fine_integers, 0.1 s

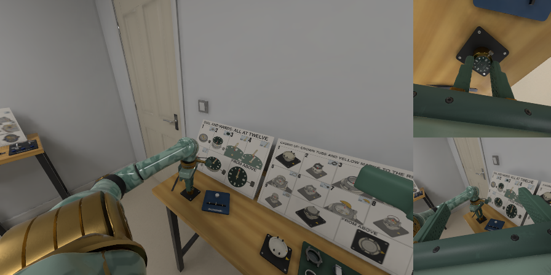R 333 30 1331, 31 95 -7, 95 -31 -1, 110. L 374 498 927, -1 1 -100, -79 -61 0, 28. Base. Camera 124 71 1408, 57 70 -43, 77 -64 0
33332,2953,133061,-15047,-10713,-13882,11000,37369,49808,92723,-28108,13843,217,2764,0,0,0

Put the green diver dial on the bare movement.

33342,2978,133058,-15047,-10714,-13883,11000,37404,49820,92577,-28108,13840,221,4264,3,1,-1
